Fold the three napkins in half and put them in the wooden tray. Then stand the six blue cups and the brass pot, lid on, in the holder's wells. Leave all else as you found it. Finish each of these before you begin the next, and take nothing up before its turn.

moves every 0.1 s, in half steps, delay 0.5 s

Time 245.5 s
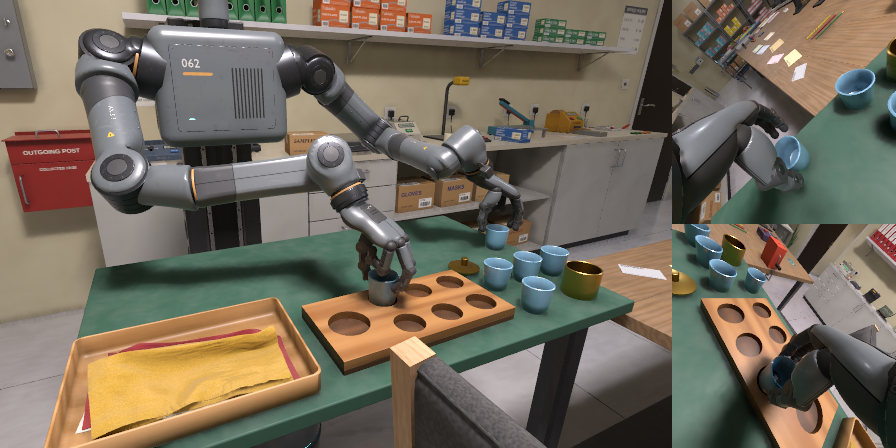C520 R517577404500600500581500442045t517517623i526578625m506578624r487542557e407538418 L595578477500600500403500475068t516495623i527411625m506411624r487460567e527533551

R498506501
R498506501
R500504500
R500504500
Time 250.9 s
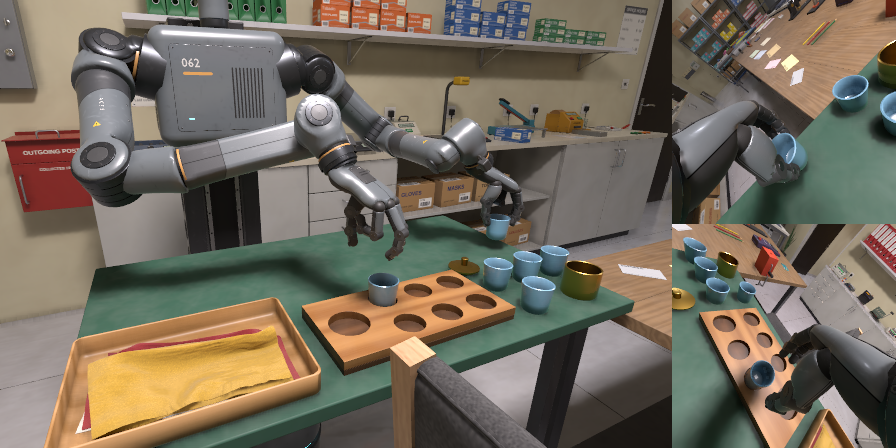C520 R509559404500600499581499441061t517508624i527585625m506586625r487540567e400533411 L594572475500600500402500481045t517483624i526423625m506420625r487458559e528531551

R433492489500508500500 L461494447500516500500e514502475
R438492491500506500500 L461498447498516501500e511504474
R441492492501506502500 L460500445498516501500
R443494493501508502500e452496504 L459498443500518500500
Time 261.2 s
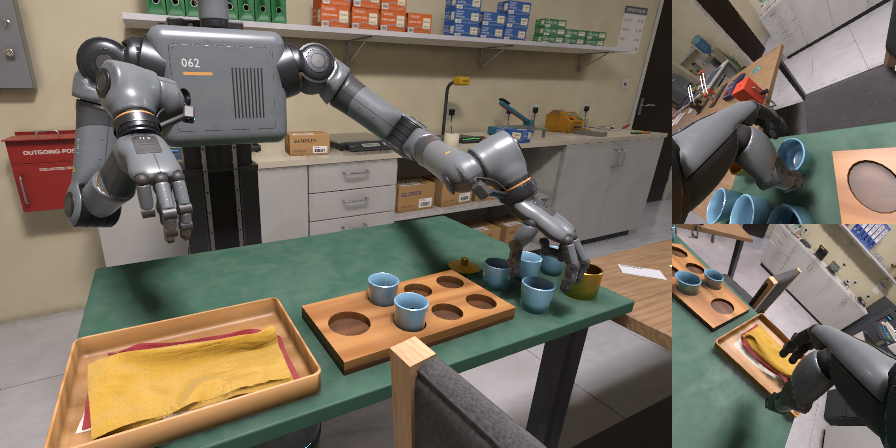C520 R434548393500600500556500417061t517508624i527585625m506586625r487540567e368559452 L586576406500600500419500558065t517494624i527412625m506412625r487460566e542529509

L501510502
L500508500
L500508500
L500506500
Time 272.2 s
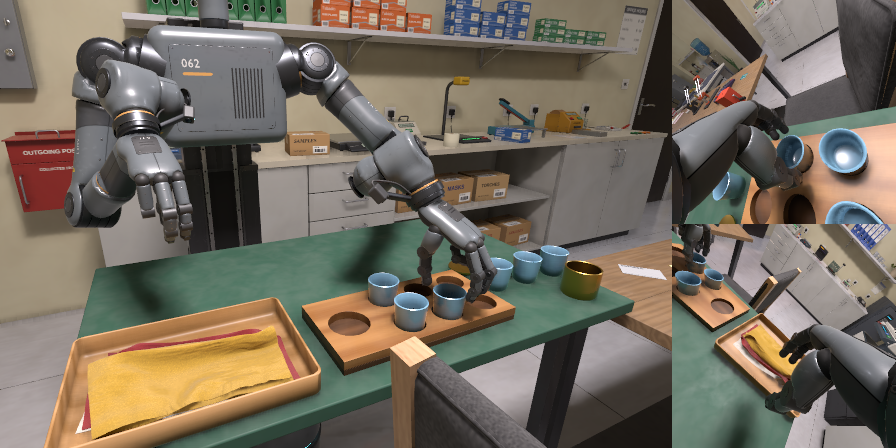C520 R434548393500600500556500417061t517508624i527585625m506586625r487540567e368560452 L544571395500600500418500557062t517493623i527414625m506413625r487460567e535537500

L557500555500482500500
L555502555502486499500
L552504552502488499500
L547510546500492500500
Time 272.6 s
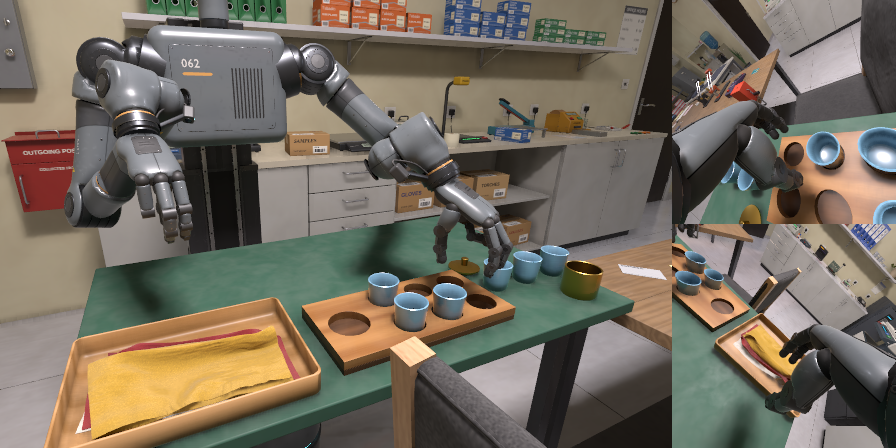C520 R434548393500600500556500417061t517508624i527585625m506586625r487540567e368560452 L555567405500600499413500549064t517494623i527413625m506413625r487460567e538535510

L542516539
L532520530e501490530
L522522521
L511516511
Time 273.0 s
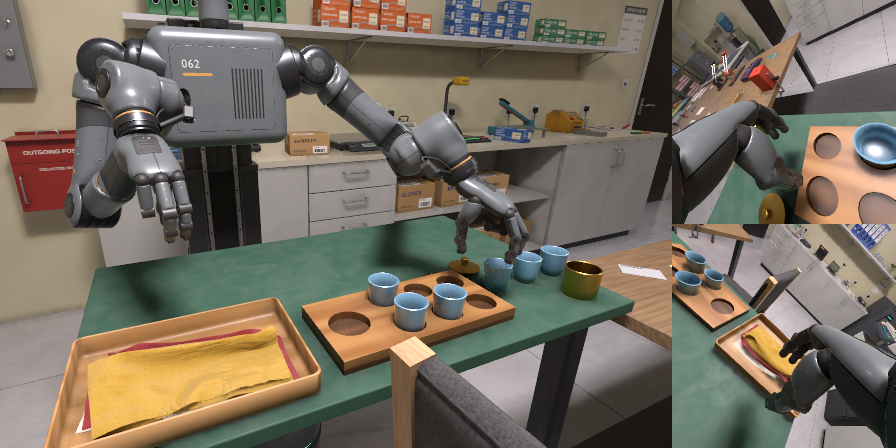C520 R434548393500600500556500417061t517508624i527585625m506586625r487540567e368560452 L567568418500600500408500538064t517494623i527413625m506412625r487460567e539534519

hold
hold
hold
L498500501
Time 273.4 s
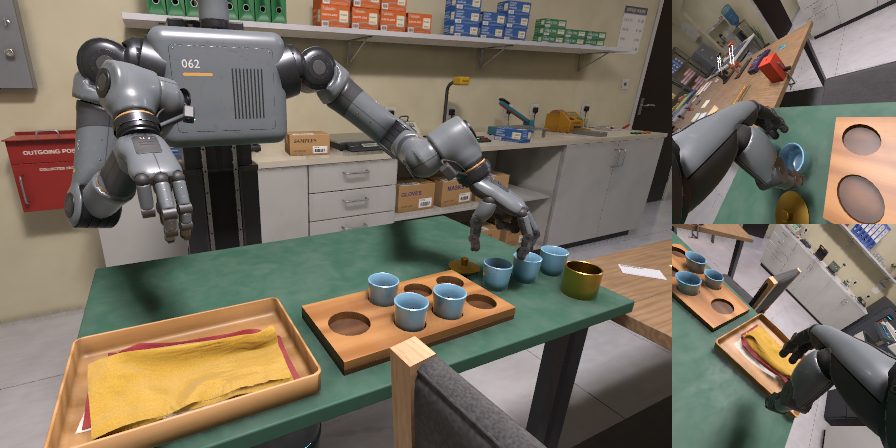C520 R434548393500600500556500417061t517508624i527585625m506586625r487540567e368560452 L575571426500600499407500536064t517494623i527413625m506412625r487460567e539532526

L498504501
L500506500
L499508498502498499500
L499510498
L499510498
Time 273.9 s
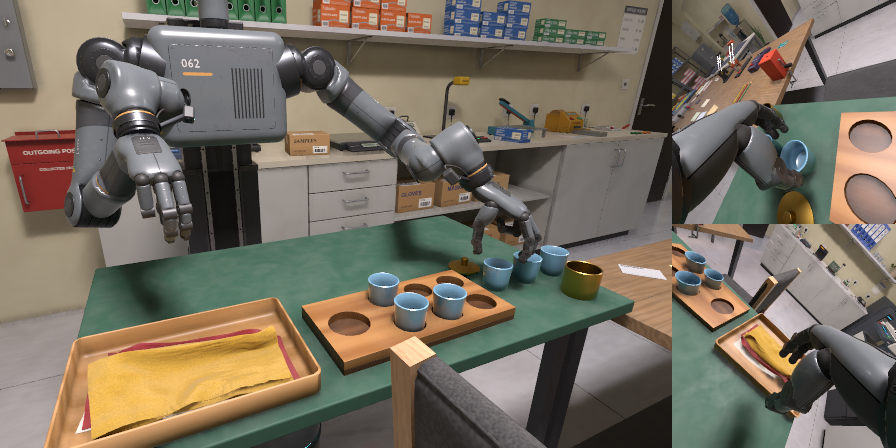C520 R434548393500600500556500417061t517508624i527585625m506586625r487540567e368560452 L576573426500600500407500536064t517494623i527413625m506412625r487460567e539532526

L500510500
L498512501
L499512503
L500512500
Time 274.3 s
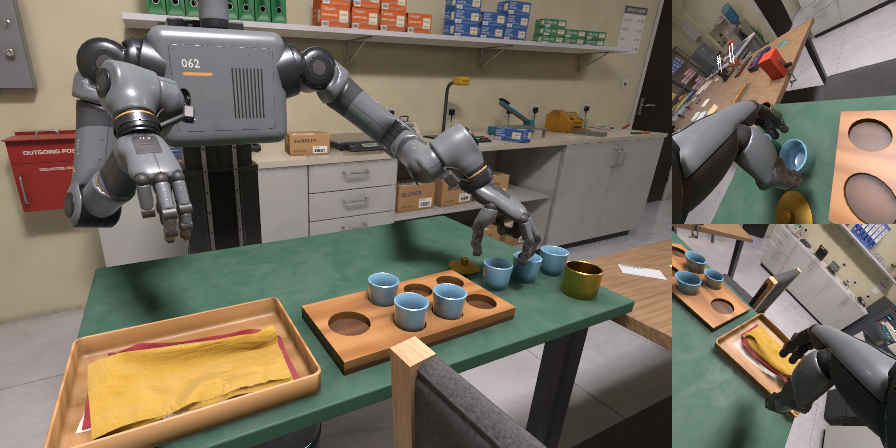C520 R434548393500600500556500417061t517508624i527585625m506586625r487540567e368560452 L576574426500600500406500535064t517494623i527413625m506412625r487460567e539533525

L500512500
L500510500
L500510500
L500510500
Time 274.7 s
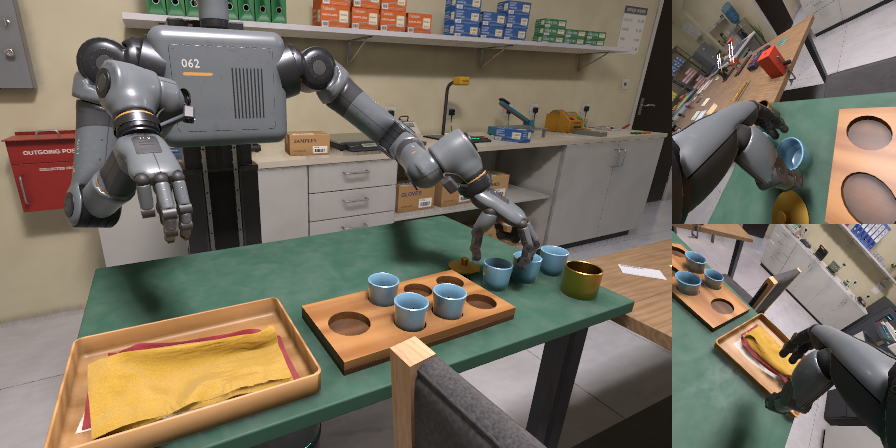C520 R434548393500600500556500417061t517508624i527585625m506586625r487540567e368560452 L576577426500600500406500535064t517494623i527413625m506412625r487460567e538534525

L500508500
L500506500
L500504500
hold
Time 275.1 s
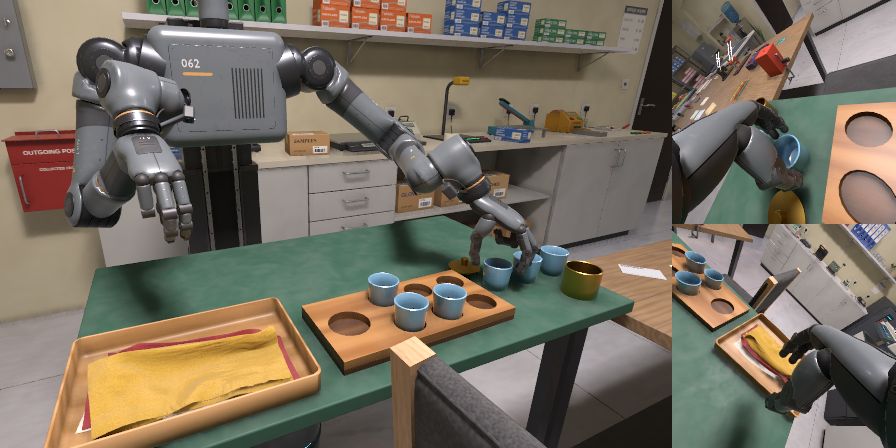C520 R434548393500600500556500417061t517508624i527585625m506586625r487540567e368560452 L576579426500600500406500535064t517494623i527413625m506412625r487460567e538534525

hold
hold
Lt500497500i500501500m500501500
Lt500494500i500503500m500503500r500500498
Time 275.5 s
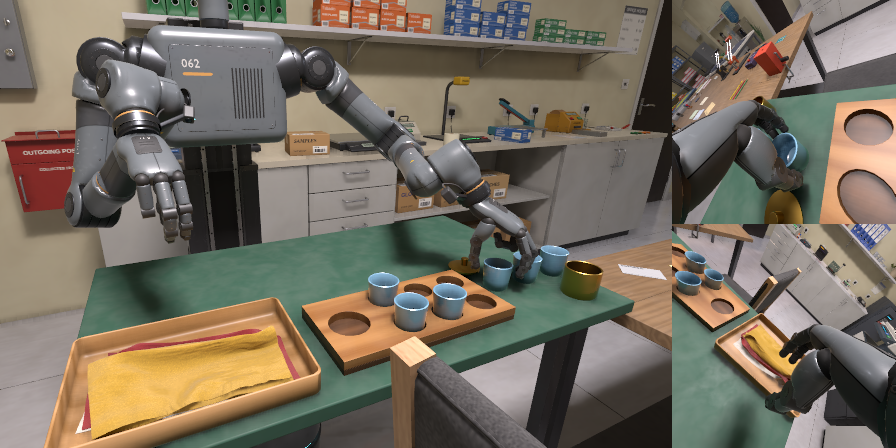C520 R434548393500600500556500417061t517508624i527585625m506586625r487540567e368560452 L576581426500600500406500535064t517494623i527413625m506412625r487460567e537535525

Lt500496500i500504500m500504500r500500501
Lt500496500i500502500m500502500r500500499
Lt501500500i500502500m500502500r500500501
Lt500501500i500501500
Lt500499500
Lt500495500i500502500m500502500r500500499
Lt500498500m500502500r500500501
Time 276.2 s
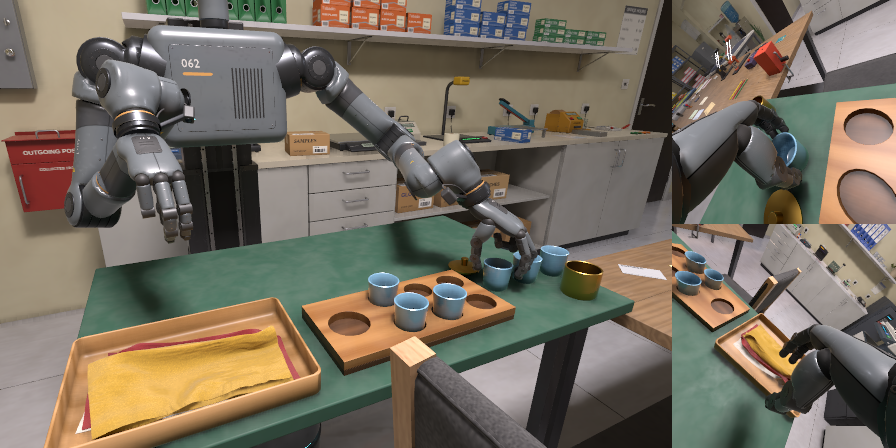C520 R434548393500600500556500417061t517508624i527585625m506586625r487540567e368560452 L576581426500600500406500535056t517489624i527417625m506416625r487460566e537535525

Lt500497500i500502500m500502500r500500499
Lt499500500i500502500m500502500r500500501
Lt500497500r500500499
Lt500495500i500503500m500503500r500500498
Lt500501500i500501500m500501500r500500501
Lt500499500r500500501
Lt500496500i500502500m500503500r500500499
Lr500500497
Lt500495500i500503500
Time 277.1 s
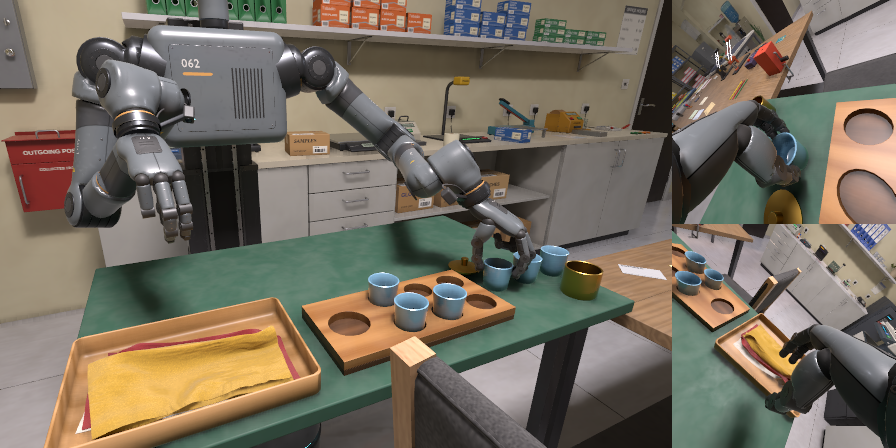C520 R434548393500600500556500417061t517508624i527585625m506586625r487540567e368560452 L576581426500600500406500535048t517484624i527420625m506420625r487460566e537535525

Lt500495499m500504499r500500497
Li500503500r500500497
Lt500495499
Lr500499498
hold
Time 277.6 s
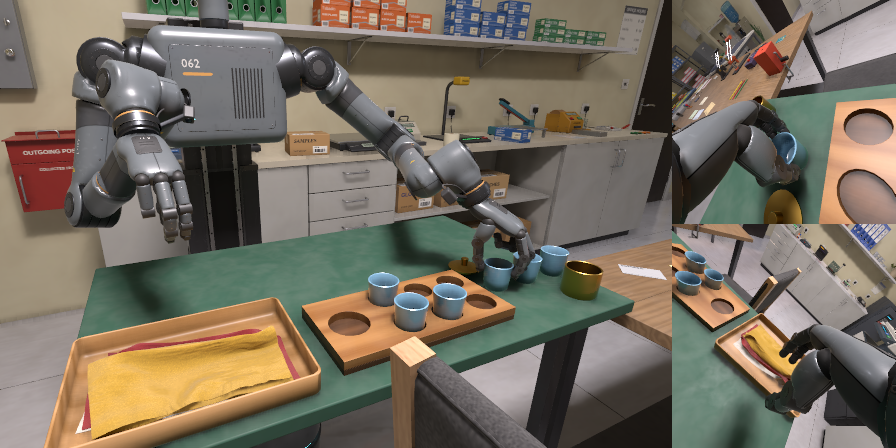C520 R434548393500600500556500417061t517508624i527585625m506586625r487540567e368560452 L576581426500600500406500535046t517484624i526422625m506420625r487460564e537535525

hold
hold
hold
hold
hold
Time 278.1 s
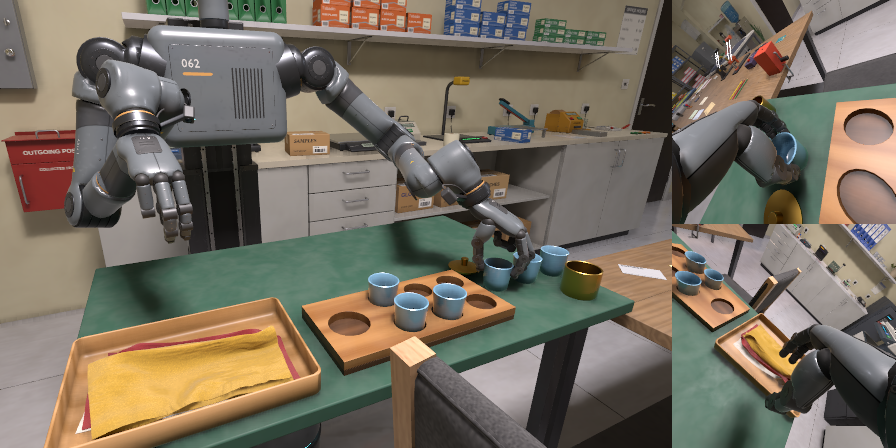C520 R434548393500600500556500417061t517508624i527585625m506586625r487540567e368560452 L576581426500600500406500535045t517484623i526423625m506421625r487459560e537535525

L500486500t501493499r500500499
L498470501m500504499
L498460501r500499498
L493458499
L472462490e508492493
L449472482i500503499
L440484479
L437496478
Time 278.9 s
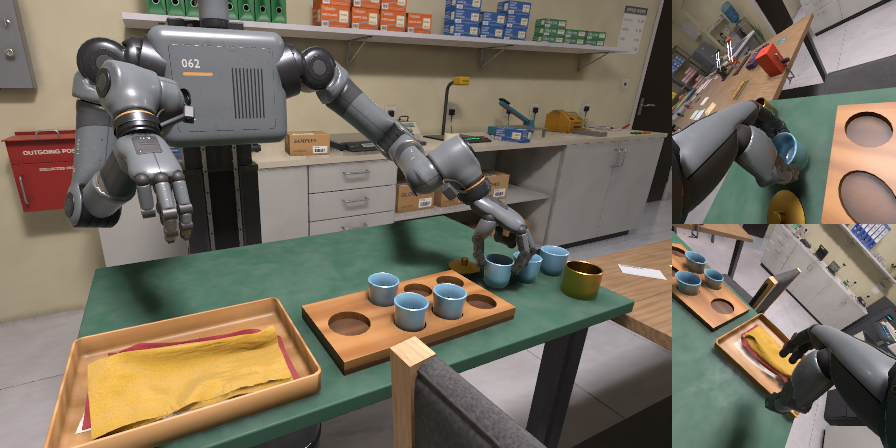C520 R434548393500600500556500417061t517508624i527585625m506586625r487540567e368560452 L576577426500600500406500535045t517483623i526423625m506421625r487459559e538534525

L439500477
L437502478
L437502478
L437500478e490512471
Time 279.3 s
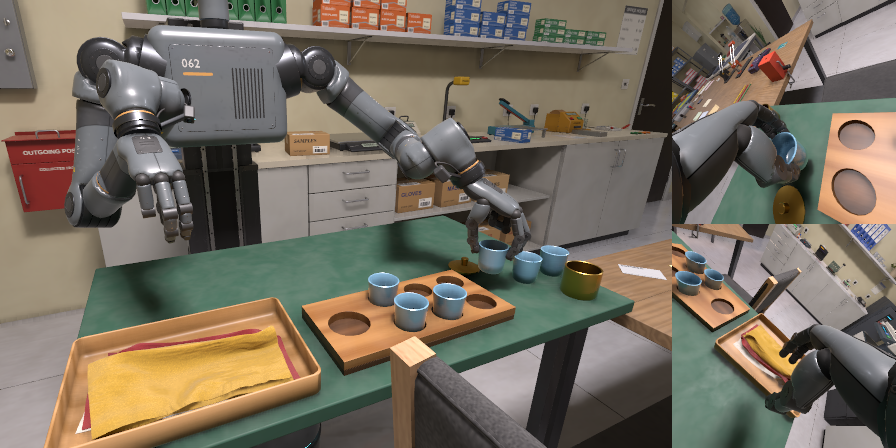C520 R434548393500600500556500417061t517508624i527585625m506586625r487540567e368560452 L568570424500600500406500535045t517483623i526423625m506421624r487458558e538534523

L437500478e490512471
L442500479e488514470
L447506481e487514473
L452510483
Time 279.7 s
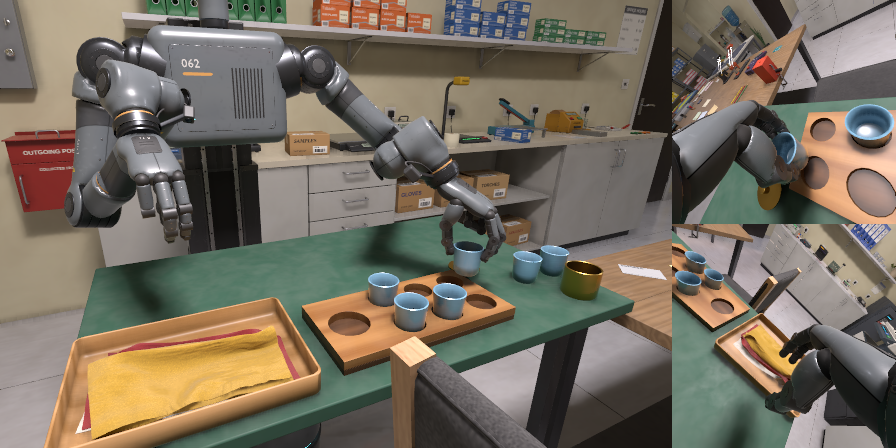C520 R434548393500600500556500417061t517508624i527585625m506586625r487540567e368560452 L555570419500600500406500535045t517483623i526423624m506421624r487458558e536538517

L462514487t499493499
L475514493
L488510496
L497504499
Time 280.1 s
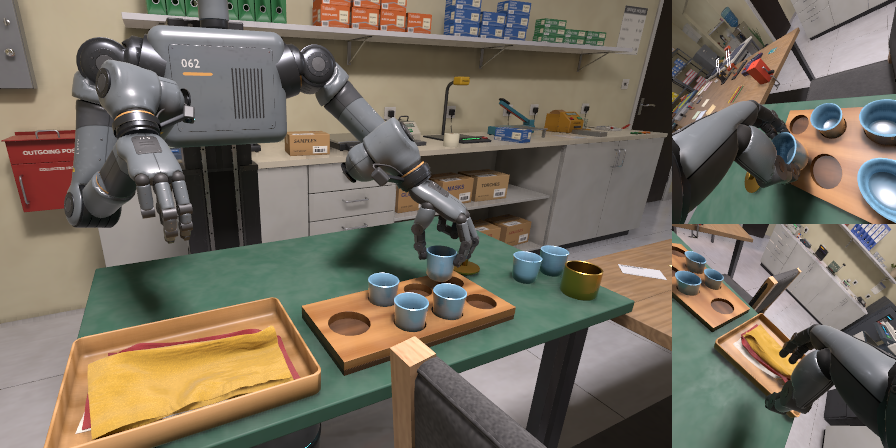C520 R434548393500600500556500417061t517508624i527585625m506586625r487540567e368560452 L541570414501600500406500535045t517483623i526423624m506421624r487458558e533541510

L500500500
hold
hold
L501502502
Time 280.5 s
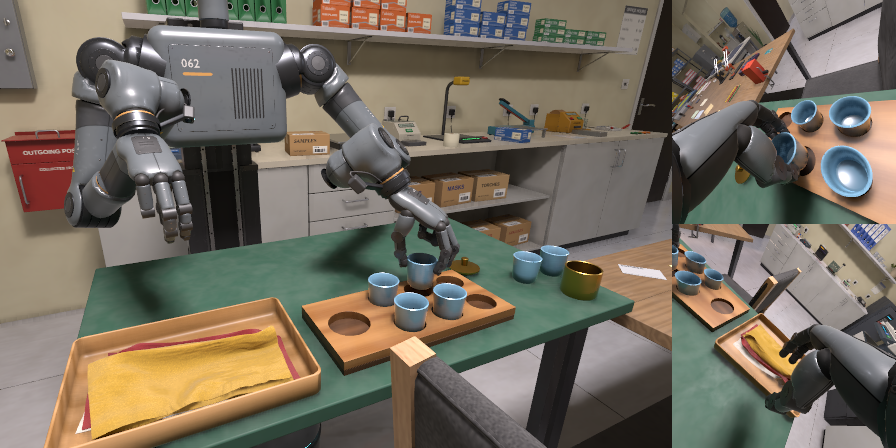C520 R434548393500600500556500417061t517508624i527585625m506586625r487540567e368560452 L534573412500600501406500535044t516483623i526423624m506421624r487458558e531543508

L503504501
L503504501498500501500t501493500
L503506501
L501508502
L500510500
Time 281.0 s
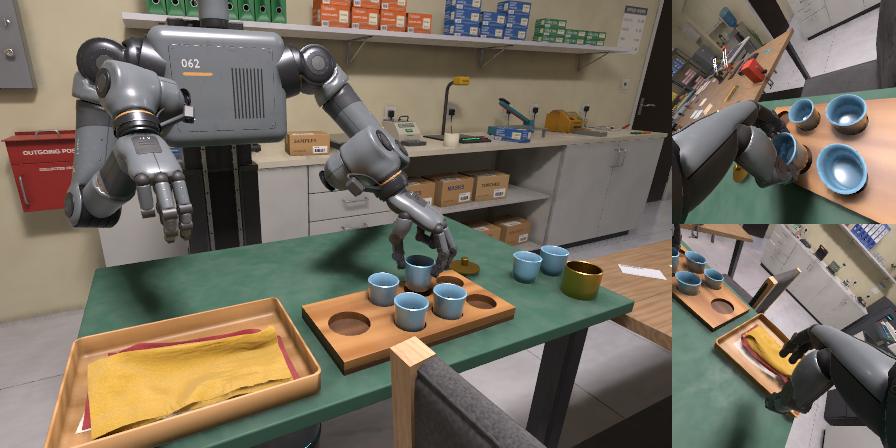C520 R434548393500600500556500417061t517508624i527585625m506586625r487540567e368560452 L534574412500600500406500535044t516483623i526423624m506421624r487458558e531543508

L499510498
L500510500
L500510500
L498510501
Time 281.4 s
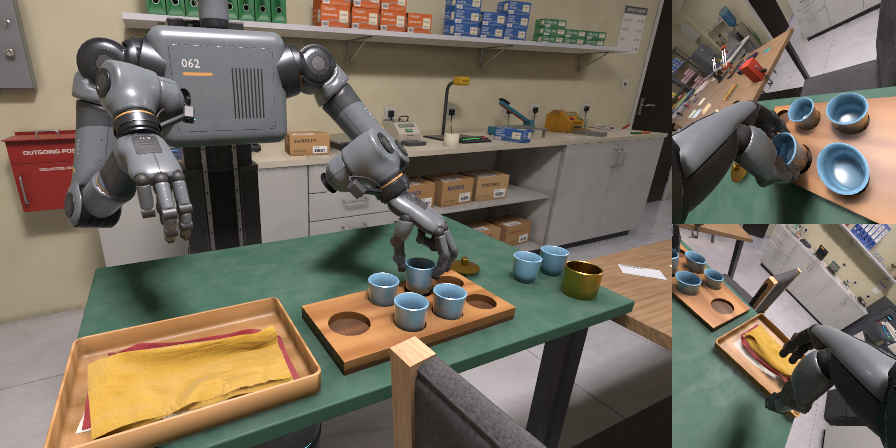C520 R434548393500600500556500417061t517508624i527585625m506586625r487540567e368560452 L534575412500600500406500535045t516483624i526423624m506421624r487458558e531543509

L498508501
L500508500
L500508500
L500498500
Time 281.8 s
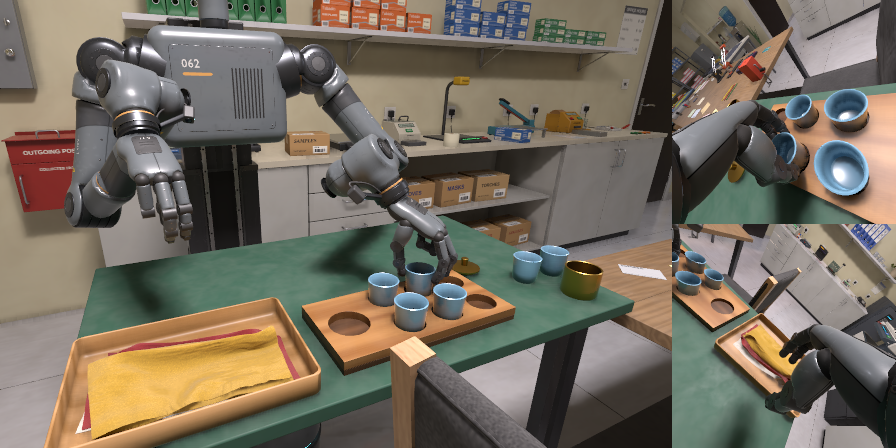C520 R434548393500600500556500417061t517508624i527585625m506586625r487540567e368560452 L534578412500600500406500535045t516483624i526423624m506421624r487458558e530544509

hold
L500500500
hold
hold
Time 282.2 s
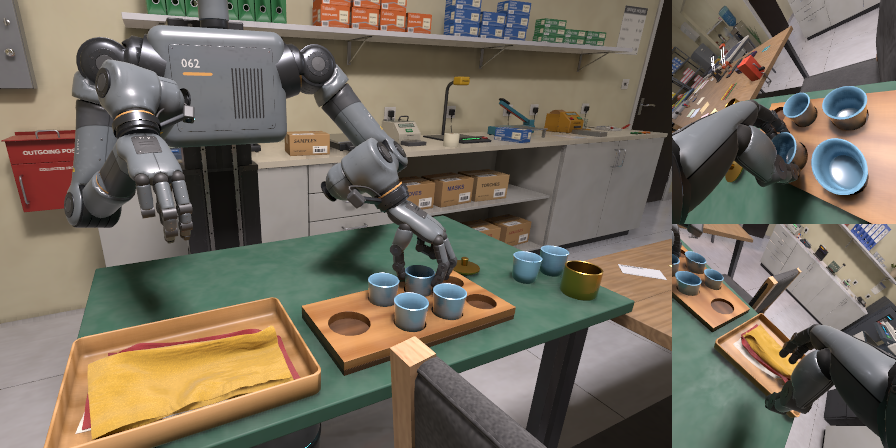C520 R434548393500600500556500417061t517508624i527585625m506586625r487540567e368560452 L534579412500600499406500535044t516483624i526423624m506421624r487458558e530544509

hold
Lt501495499i500502500m500503500
Lt500499500i500501500m500501500
Lt500501500i500499500m500499500
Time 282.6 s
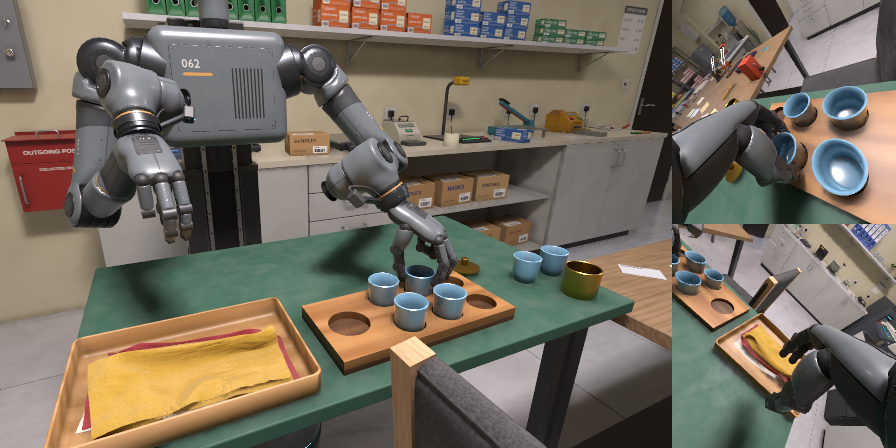C520 R434548393500600500556500417061t517508624i527585625m506586625r487540567e368560452 L534579412500600500406500535044t516483624i526423624m506421624r487458558e530544509

Lt500501500i500498500m500498500
Lt500501500i500498500m500498500
Lt500501500
Lt500503500i500497500m500497500
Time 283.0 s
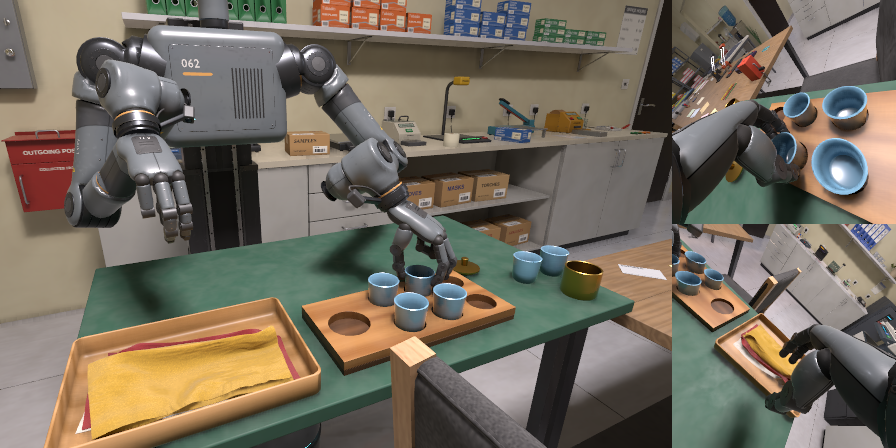C520 R434548393500600500556500417061t517508624i527585625m506586625r487540567e368560452 L534579412500600500406500535046t517484624i526423624m506421624r487458558e530544509

Lt500504500i500498500m500499500r500501502
Lt500503500i500498500r500501505
Lr500502506
Lt500502500i500497500m500498500r500501505
Lr500501504
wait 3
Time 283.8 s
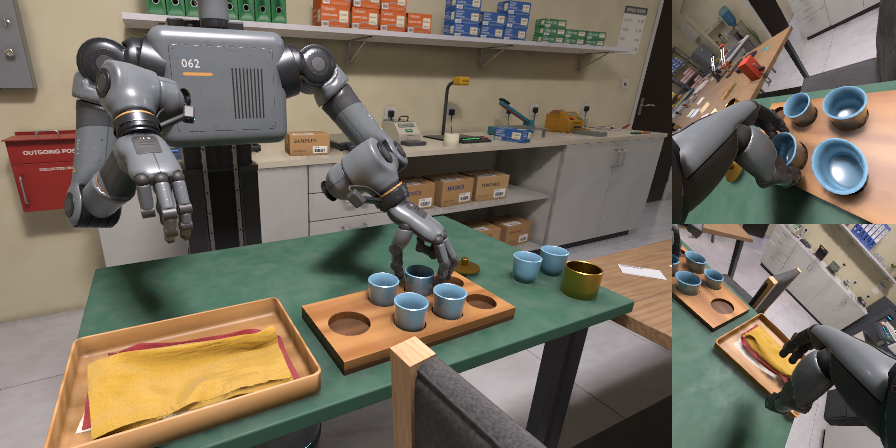C520 R434548393500600500556500417061t517508624i527585625m506586625r487540567e368560452 L534579412500600500406500535053t516489624i527419624m506418624r487459561e530544509

hold
L500484500
L501466502t500503500i500497500m500498500
L509454505t500504500i500496500m500496500
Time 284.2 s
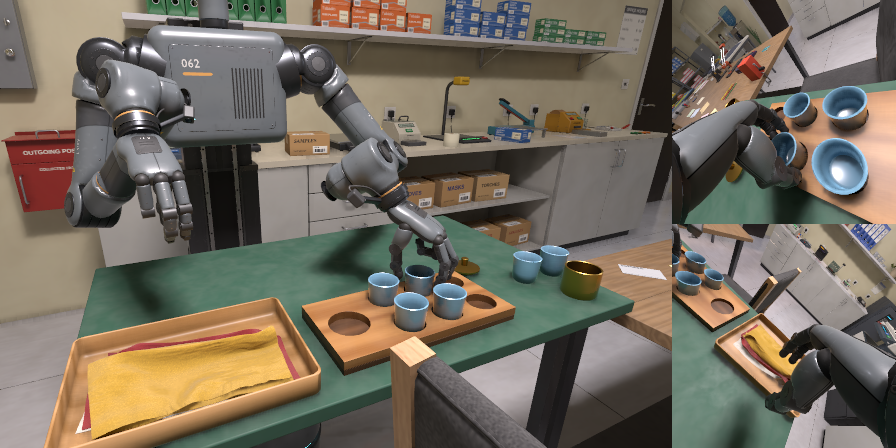C520 R434548393500600500556500417061t517508624i527585625m506586625r487540567e368560452 L534579412500600500406500535057t516490624i527416624m506416624r487460566e530544509

L523454508m500497500
L545464516
L564480524
L572492527e522478538
L572498529e522476538
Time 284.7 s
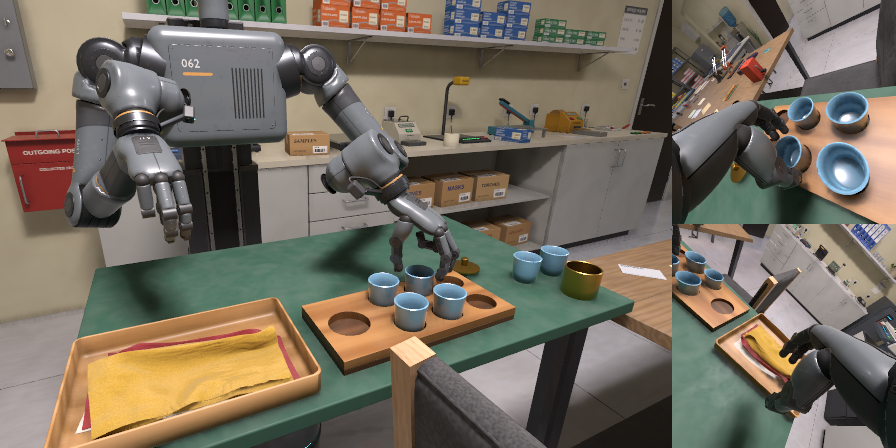C520 R434548393500600500556500417061t517508624i527585625m506586625r487540567e368560452 L535572412500600500406500535061t516492624i527414624m506414624r487460566e531543509

L572500529
L574500528
L576500527
L577500529
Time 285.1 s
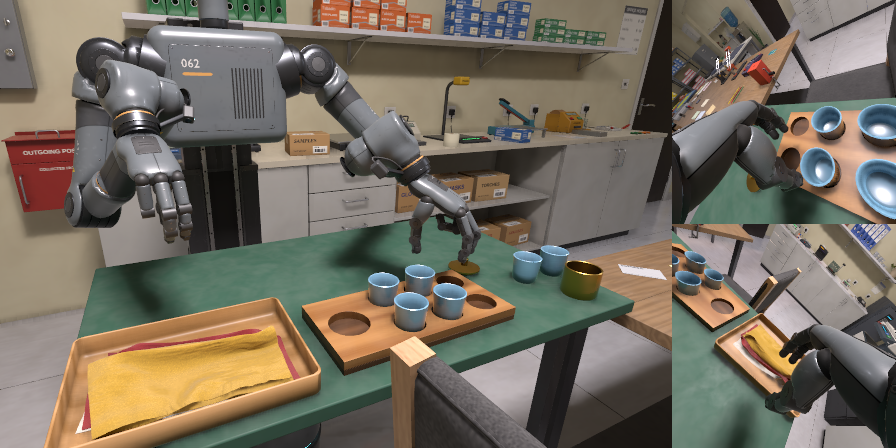C520 R434548393500600500556500417061t517508624i527585625m506586625r487540567e368560452 L548567417500600500406500535064t516494624i527412624m506413624r487460566e535539515

L575500530501500497500
L574500528e512476523
L572500527
L567502527500500500500
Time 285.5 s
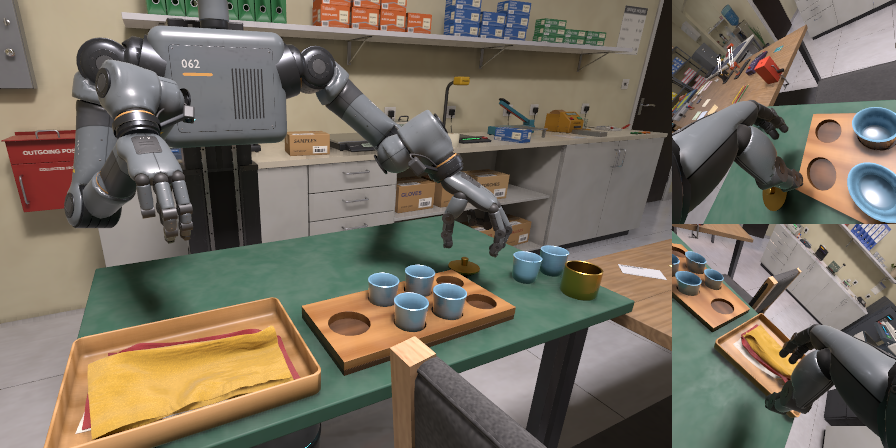C520 R434548393500600500556500417061t517508624i527585625m506586625r487540567e368560452 L564567423499600500406500535064t516494624i527412624m506413624r487460566e538535522

L562508524
L554514521
L541520516
L526524511
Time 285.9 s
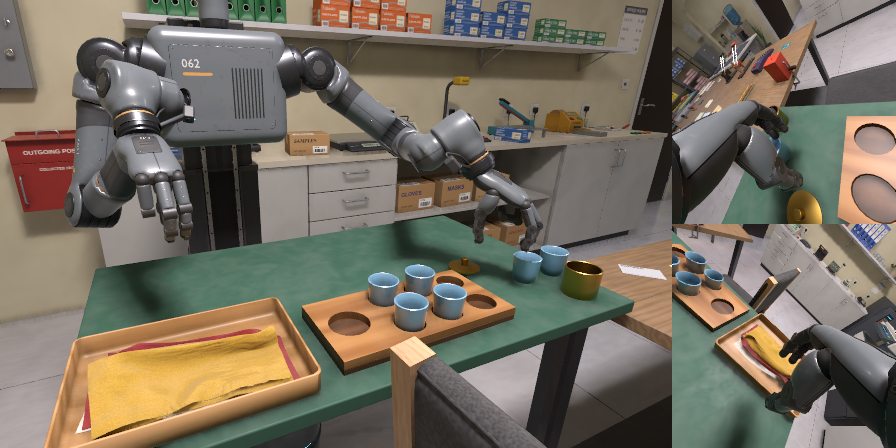C520 R434548393500600500556500417061t517508624i527585625m506586625r487540567e368560452 L581568429500600500406500535064t516494624i527412624m506413624r487460566e540530527

L513516505
hold
hold
hold
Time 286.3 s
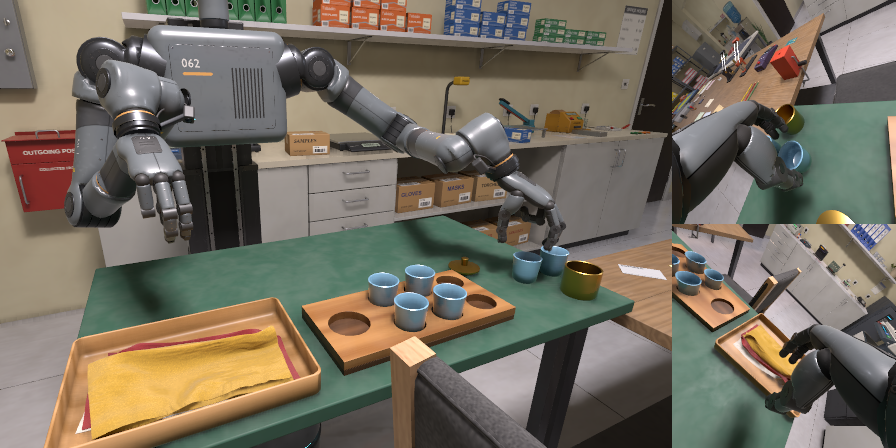C520 R434548393500600500556500417061t517508624i527585625m506586625r487540567e368560452 L593571434500600500406500535064t516494624i527412624m506413624r487460566e541529529

hold
hold
L500502500
L500504500
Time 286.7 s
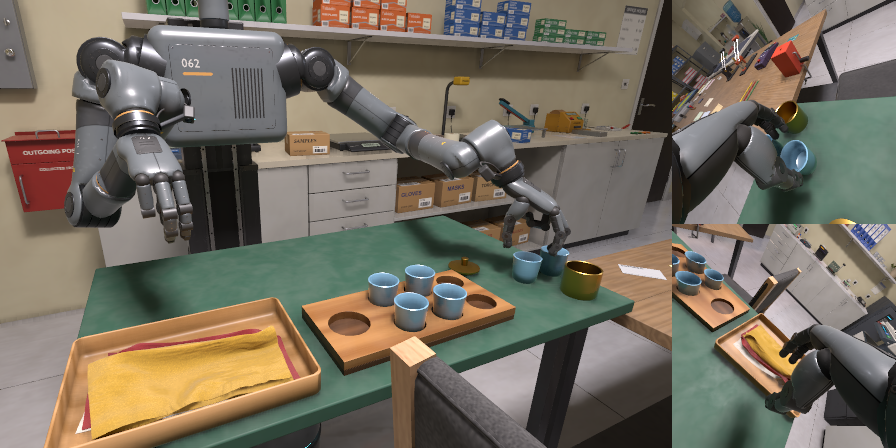C520 R434548393500600500556500417061t517508624i527585625m506586625r487540567e368560452 L594573435500600500406500535064t516494624i527412624m506413624r487460566e540529529

L500506500
L500506500
L500508500
L500510500
L501510502
L501510502
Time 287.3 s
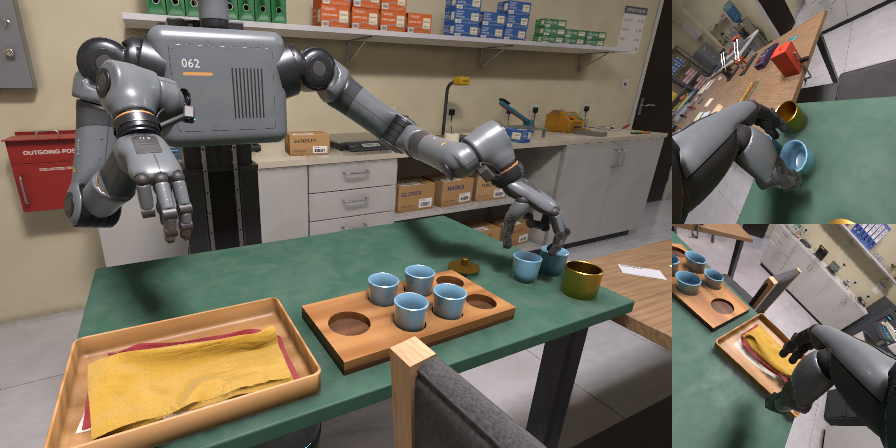C520 R434548393500600500556500417061t517508624i527585625m506586625r487540567e368560452 L594573434500600500406500535064t516494624i527412624m506413624r487460566e540530529

L500510500
L499510498
L499510498
L498510501
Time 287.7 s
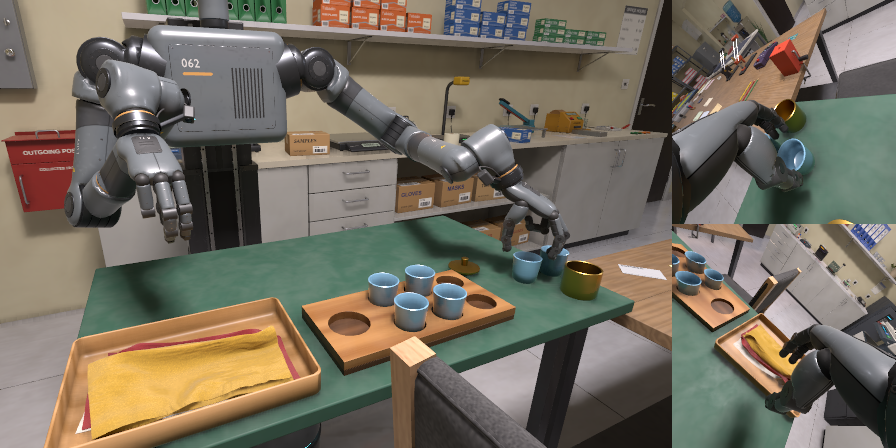C520 R434548393500600500556500417061t517508624i527585625m506586625r487540567e368560452 L594575434500600500406500535064t516494624i527412624m506413624r487460566e540530529

L498510501
L500510500
L500508500
L500508500
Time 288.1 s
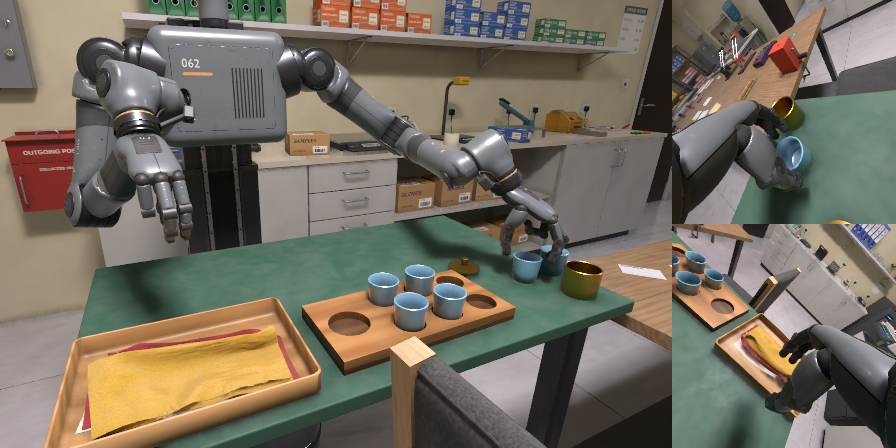C520 R434548393500600500556500417061t517508624i527585625m506586625r487540567e368560452 L594578434500600500406500535064t516494624i527412624m506413624r487460566e539531529

L500506500
L500504500
hold
hold
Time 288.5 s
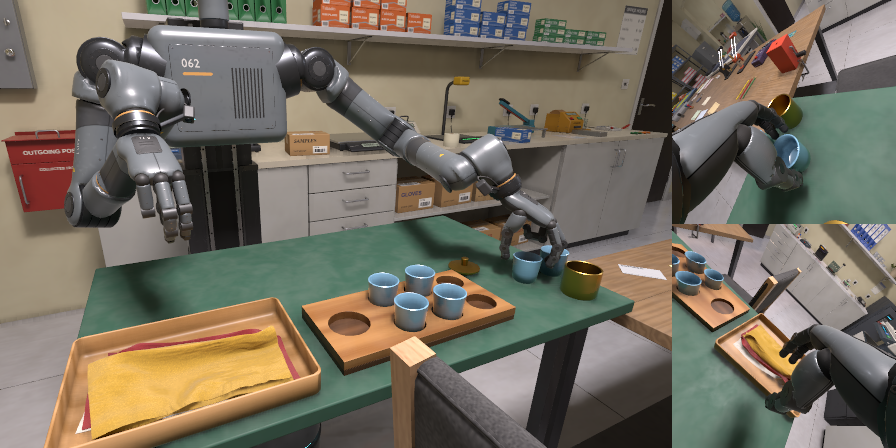C520 R434548393500600500556500417061t517508624i527585625m506586625r487540567e368560452 L594580435500600500406500535064t516494624i527412624m506413624r487460566e539532529

hold
Lt501499500i500502500m500501500
Lt501495500i500504500m500503500r500500499
Lt500496500i500504500m500504500r500500501
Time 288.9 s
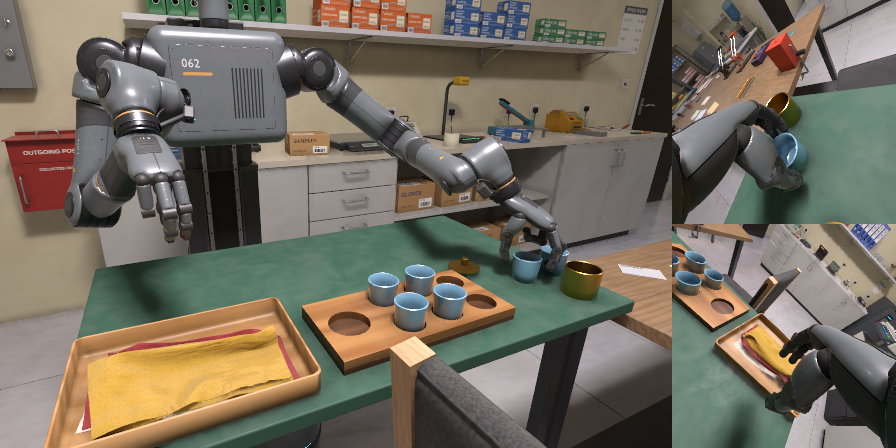C520 R434548393500600500556500417061t517508624i527585625m506586625r487540567e368560452 L594581434500600500406500535064t516494624i527412624m506413624r487460566e538532529

Lt500497500m500502500r500499500
Lm500502500r500500501
Lt500498500i500502500r500500499
Lt500496500i500503500m500502500r500500497
Lt500501500i500501500m500501500r500500501
Lt500496500i500503500m500503500r500500499
Lt500500499i500501500m500501500r500500502
Lt500496500i500502500m500501500r500500499
Lt500499500m500502500r500500501
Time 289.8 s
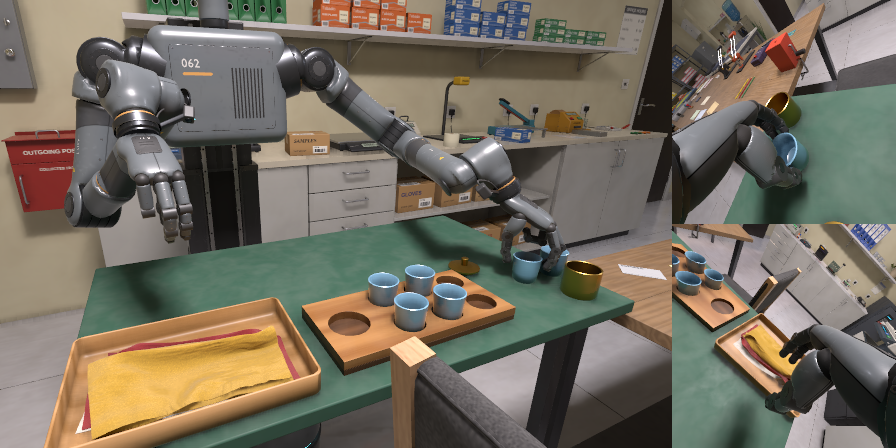C520 R434548393500600500556500417061t517508624i527585625m506586625r487540567e368560452 L594581435500600500406500535055t517489624i527417624m506417624r487460566e538532529

Lt500497500i500502500
Lt500501500i500501500m500501500
Lt500499500
Lt500495500i500502500m500503500r500500498
Lr500500497
Li500502500
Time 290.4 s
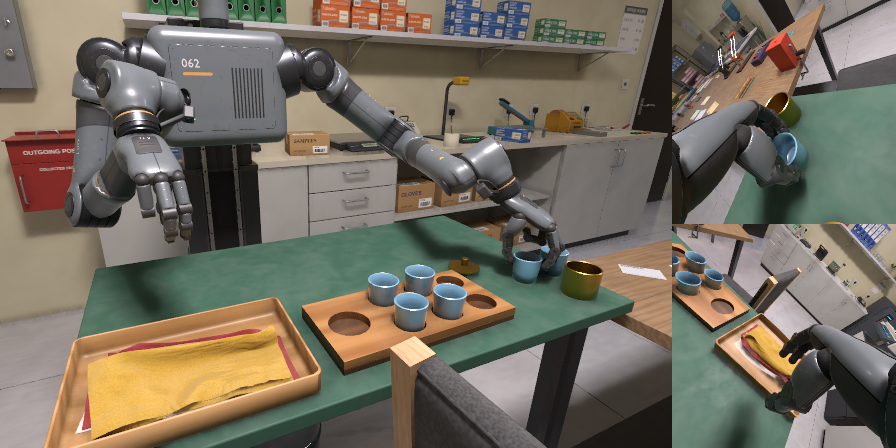C520 R434548393500600500556500417061t517508624i527585625m506586625r487540567e368560452 L594581435500600500406500535048t517485624i527420624m506420625r487460566e538532529

Lt500495499i500503500m500503499r500500497
Lm500504499r500500497
hold
Lr500499498
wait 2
